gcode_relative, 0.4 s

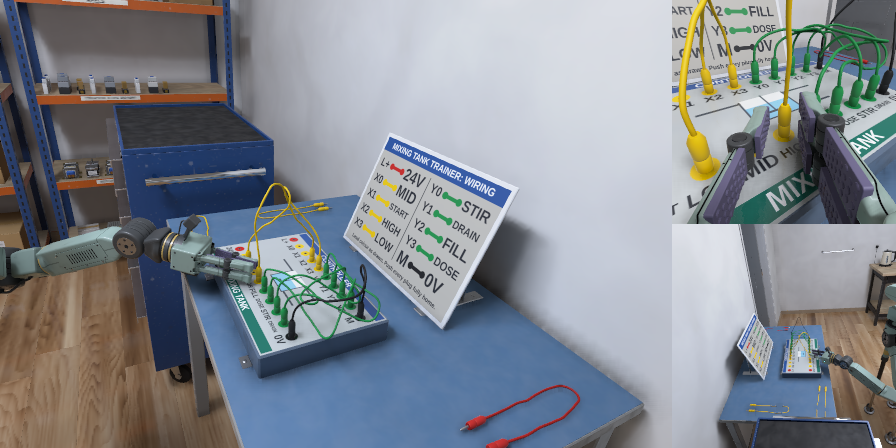R 689 -197 82, 58 -80 -15, -81 -59 2, 25. Base. Camera 243 -848 560, 67 61 -43, 69 -72 6

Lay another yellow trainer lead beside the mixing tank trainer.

G91 G1 X-9.7 Y91.7 Z27.3 A15.7 B5.4 C-0.5 S25.3
